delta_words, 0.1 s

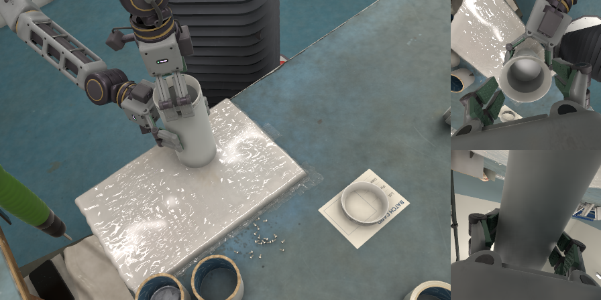R -149 630 473, 85 -1 -53, 53 -1 85, 89. L -156 536 477, 0 100 1, -18 -1 98, 99. Camera 742, -10 84 54, 99 12 0

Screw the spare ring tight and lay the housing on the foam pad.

R right 0 tipaway 0 close 10 L up 1 tipaway 0 close 18
